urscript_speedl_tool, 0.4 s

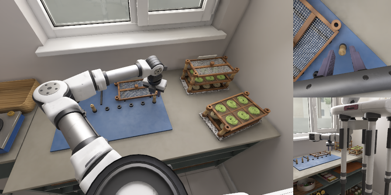R 49 552 489, 8 98 19, 92 0 -40, 34. Base. Head -10 50. Camera 1401, 0 77 64, 100 0 0

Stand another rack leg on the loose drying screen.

speedl(in_tool([-0.020, -0.003, 0.091, 0.00, 0.00, 0.00]), a=5)
rq_move(176)
set_base([0.000, 0.000, 0.000])
set_head([0.00, 0.00])
